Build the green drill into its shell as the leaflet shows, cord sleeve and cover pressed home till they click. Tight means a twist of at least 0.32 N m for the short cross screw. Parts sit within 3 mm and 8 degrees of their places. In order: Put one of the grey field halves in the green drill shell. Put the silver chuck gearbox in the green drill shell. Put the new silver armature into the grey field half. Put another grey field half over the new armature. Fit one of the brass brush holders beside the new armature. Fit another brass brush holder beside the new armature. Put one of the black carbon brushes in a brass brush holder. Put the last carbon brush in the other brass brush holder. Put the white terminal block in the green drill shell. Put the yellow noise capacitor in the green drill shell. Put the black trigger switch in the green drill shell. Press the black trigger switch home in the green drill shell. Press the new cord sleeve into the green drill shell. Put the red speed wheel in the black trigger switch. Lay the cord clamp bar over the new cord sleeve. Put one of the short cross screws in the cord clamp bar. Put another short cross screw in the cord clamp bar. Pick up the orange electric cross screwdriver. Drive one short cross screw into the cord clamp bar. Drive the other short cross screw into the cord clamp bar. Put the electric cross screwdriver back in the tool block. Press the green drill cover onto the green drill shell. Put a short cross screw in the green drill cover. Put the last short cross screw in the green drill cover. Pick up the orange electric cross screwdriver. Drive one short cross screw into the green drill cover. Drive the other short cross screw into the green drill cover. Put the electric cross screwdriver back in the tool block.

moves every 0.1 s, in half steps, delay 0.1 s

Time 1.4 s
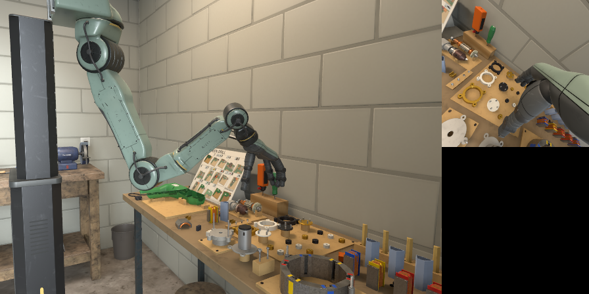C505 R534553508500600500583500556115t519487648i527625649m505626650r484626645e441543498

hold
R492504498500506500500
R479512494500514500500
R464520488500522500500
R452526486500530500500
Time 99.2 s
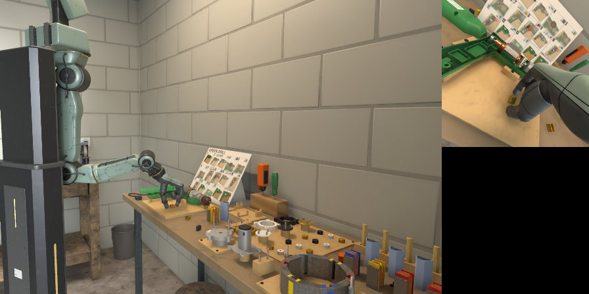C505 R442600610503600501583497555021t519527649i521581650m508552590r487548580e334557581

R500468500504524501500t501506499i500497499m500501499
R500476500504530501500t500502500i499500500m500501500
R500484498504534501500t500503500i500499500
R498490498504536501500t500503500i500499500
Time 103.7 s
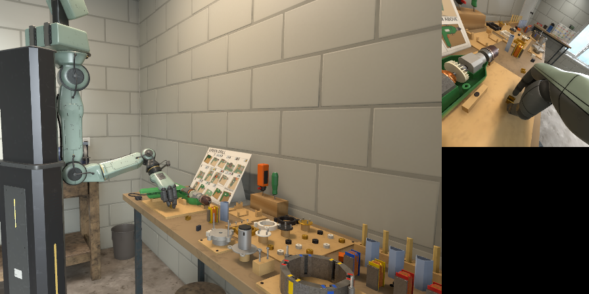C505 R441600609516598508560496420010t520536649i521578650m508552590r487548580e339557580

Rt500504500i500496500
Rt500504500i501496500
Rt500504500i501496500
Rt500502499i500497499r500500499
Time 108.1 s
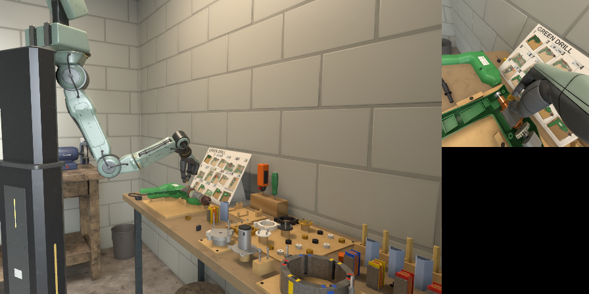C505 R454577651487599511543496590003t520541648i521572650m508554576r486551567e376551592

R503500513500462502500
R505500515500464500500
R505500515500464500500
R503500513500464500500
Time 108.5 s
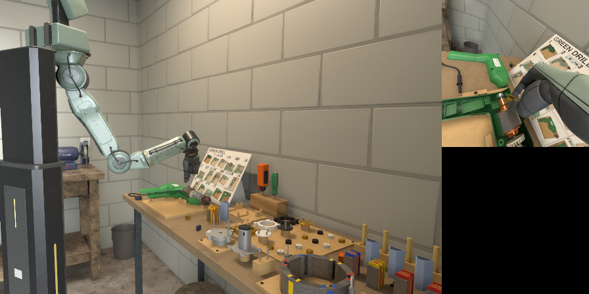C505 R455577654484598506515496599003t520541648i521572650m508554576r486551567e386546595

R503500513500464500500
R505500513500462500500t502510497
R505500515500462500500
R505500515500464500500
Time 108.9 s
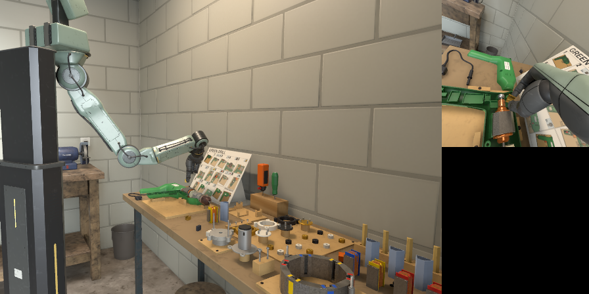C505 R456578656483598501486496599003t520541648i521572650m508554576r486551567e396540600

R503502515500464500500
R503510513500464500500
R503524513500466500500
R504534511500476500500
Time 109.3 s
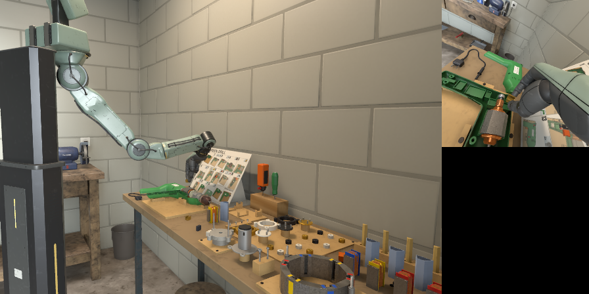C505 R457579660483598496459496591003t520541648i521572650m508554576r486551567e404532605

R501538504500488500500
R500530500
R500512500
hold
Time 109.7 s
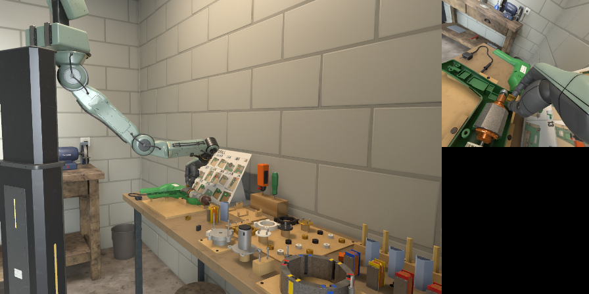C505 R458586661483598494448496585003t520541648i521572650m508554576r486551567e408528608

hold
hold
hold
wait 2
R498504502493502494500
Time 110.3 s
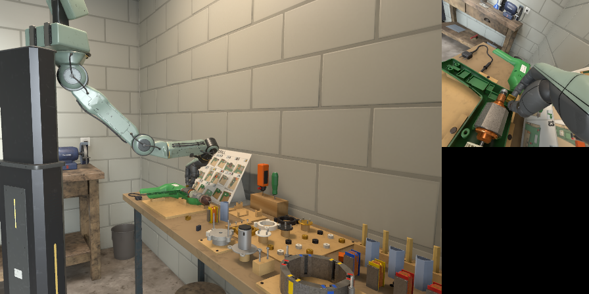C505 R458587661483598494448496586003t520541648i521572650m508554576r486551567e408528608

R497508504486502489500
R499508506484502488500
R499508504484502488500
R498508502
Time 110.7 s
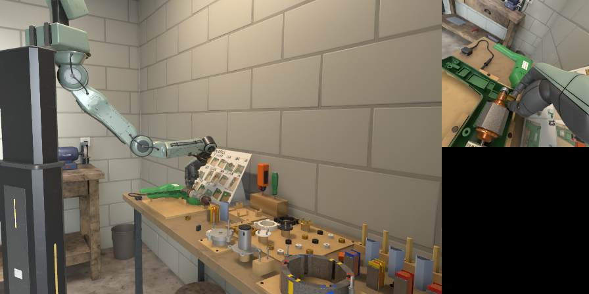C505 R458588661489598486450506586003t520541648i521572650m508554576r486551567e405530610

R498508500
R500506500
R500506500
R500504502
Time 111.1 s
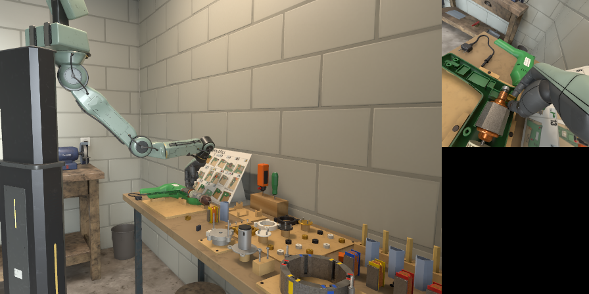C505 R458590661492598482450511586003t520541648i521572650m508554576r486551567e404530611

R499502504
R497500504
hold
R500502500505500503500
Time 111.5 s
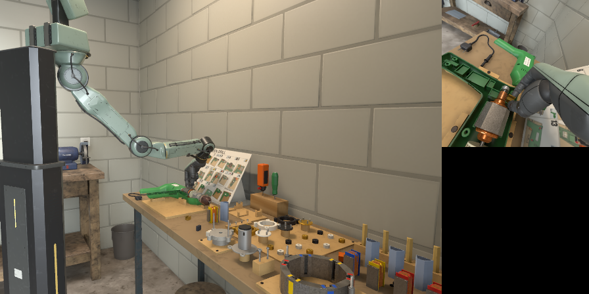C505 R457590662492598483450511586003t520541648i521572650m508554576r486551567e404530611

R502502498512500509500
R503502495516500512500
R503504495516500510500
R503504496511500506500
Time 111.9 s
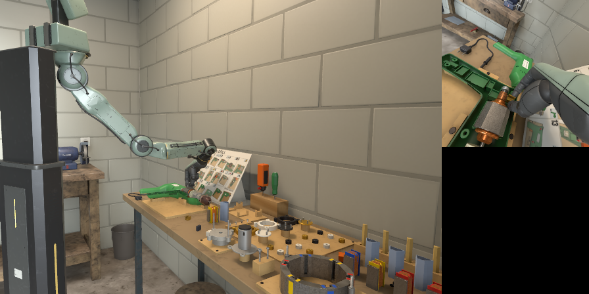C505 R457591661487599490450502586003t520541648i521572650m508554576r486551567e406529609

R503502496
hold
hold
hold
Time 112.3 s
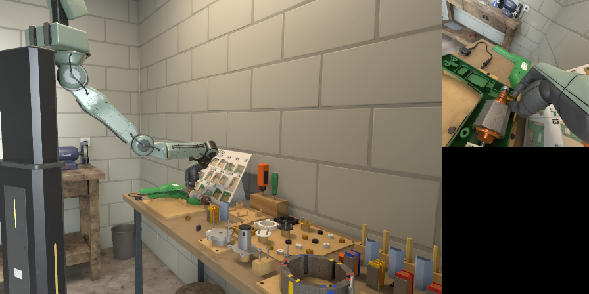C505 R458591661484599495450496586003t520541648i522572650m508554576r486551567e408528608

Rt501505499i501495499
Rt500499500i500499500
Ri500501500
Rt500499500
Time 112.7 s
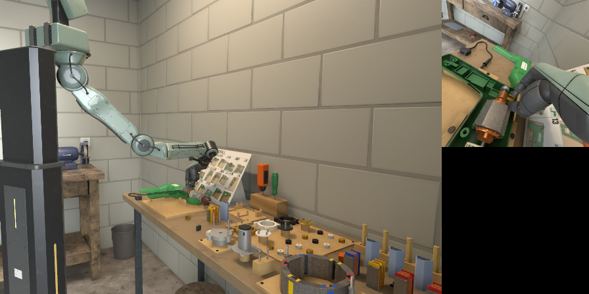C505 R458591661484599495450496586003t520541648i522572650m508554576r486551567e408528608

Rt500499500i499502500
Ri500501500
Rt500496500i499503500
R500502502t501495500
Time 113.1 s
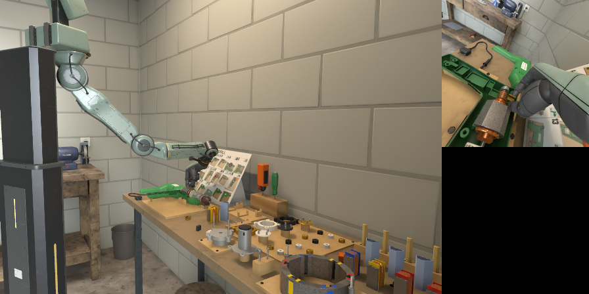C505 R458591661484599495450496586005t520540648i521574650m508554576r486551567e408528608

Rt501494500i500503500
hold
R500500500t500494501
R502500502i499502500
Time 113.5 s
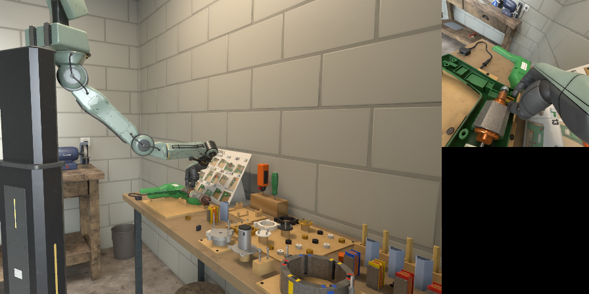C505 R458591662484599495450496586007t520539647i521576649m508554576r486551567e408528608

R503500505
R505496505t500495501
Rt500496501i500499500
R502498502i500498500
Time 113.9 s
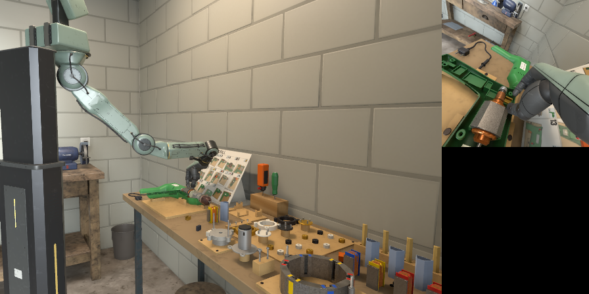C505 R458590663484599495450497586012t521535648i521577649m508554576r486551567e408528609

Rt500498501
Rt500499501
Rt500500501
Rt499501500
hold
Rt499501499
Ri500501500m500500502r500498504
R498492500m500498508r501497507
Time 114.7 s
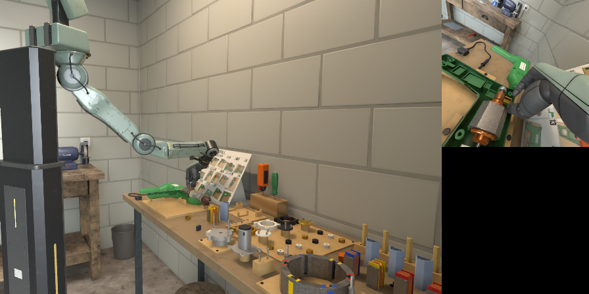C505 R459590663484599495450496586011t520535649i521576649m508554576r486551567e409527609

R498476500m500499506r501498509
R500460492500506500500t500498500i500502500m500499509r501499507
R502450480500518498500m500500506r500500505
R500446469501526496500m500500506r500500503
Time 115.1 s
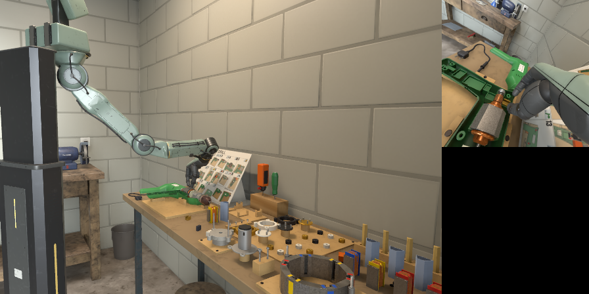C505 R458585662484599495451497587011t520535648i521578650m508553583r487548576e407529608

R500446463501532496500
R502450460502536498500m500500502r500500501
R502452460502536498500
R502454460501536496500
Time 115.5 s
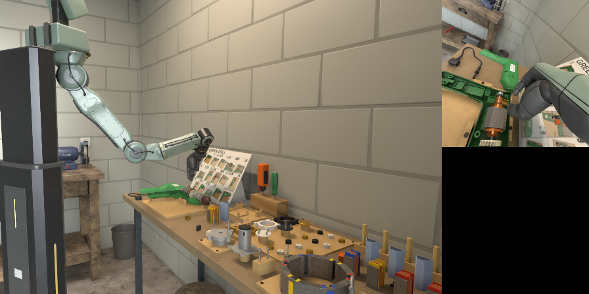C505 R459573655487599500473497596013t520534648i521579650m508552589r487548579e400537601

R502460460499536496500
R502468460501536496500
R502476462501536496500
R502482462498536498500
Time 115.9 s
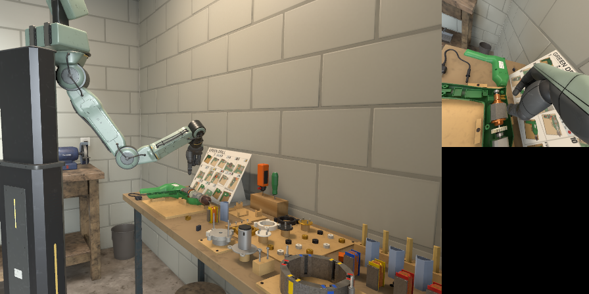C505 R460565646491600504501496600013t520534648i521579650m508552589r487548579e393542594

R502488460498534498500
R502492460499534496500
R502498462499536496500
R500502461497536495500
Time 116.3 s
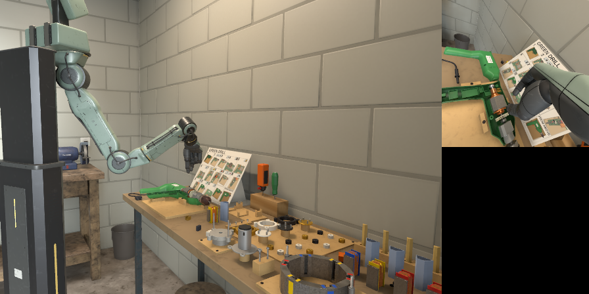C505 R461561637495600505528496596013t520534648i521579650m508552589r487548579e386547589

R500506461497536495500
R501510464497534495500
R504514462497534495500
R502516462497536495500
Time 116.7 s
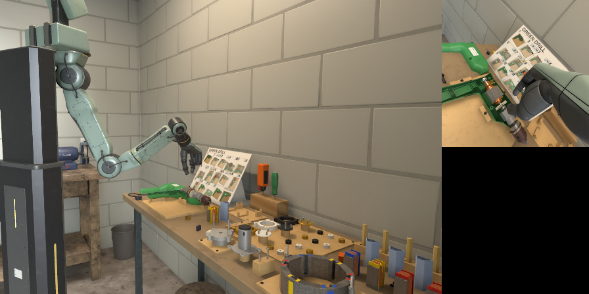C505 R461563628500600505553496585013t520534648i521579650m508552589r487548579e377551586

R502518462496536497500
R502518462496536497500
R501518464496536497500
R501516464495536497500
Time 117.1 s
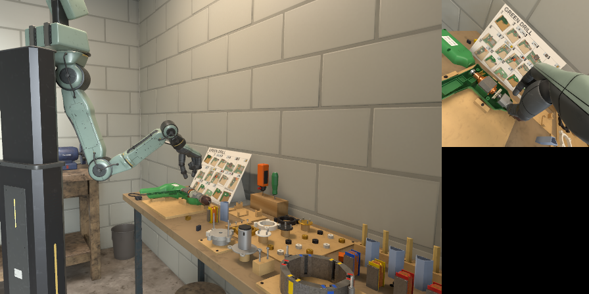C505 R462566619503600502574496567013t520534648i521579650m508552589r487548579e368554585

R502518462495534497500
R501518464495534497500
R503518464495536497500
R503516464495536497500
